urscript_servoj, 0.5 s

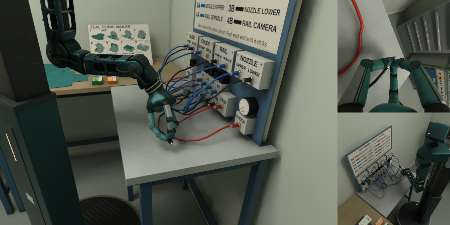R joints 70 -11 104 5 -55 96, 130 -362 57, -40 -59 -70, -91 15 39, 0, tips 0 -11 150, 0 0 145, -10 6 151. Torso joints 828. Base. Camera -360 -697 444, 73 50 -46, 57 -82 2
servoj([1.2214, -0.1991, 1.8096, 0.0881, -0.9574, 1.6754])
rq_move(255)
set_thumb([0.000, -0.011, 0.150])
set_index([0.000, 0.000, 0.145])
set_middle([-0.010, 0.006, 0.151])
set_torso([0.828])
set_base([0.000, 0.000, 0.0000])

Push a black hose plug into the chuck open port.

servoj([1.0661, -0.3718, 2.2164, 0.1896, -1.3679, 1.6045])
rq_move(200)
set_thumb([0.000, 0.015, 0.132])
set_index([-0.024, -0.014, 0.121])
set_middle([0.026, -0.015, 0.116])
set_base([0.000, 0.000, -0.0001])
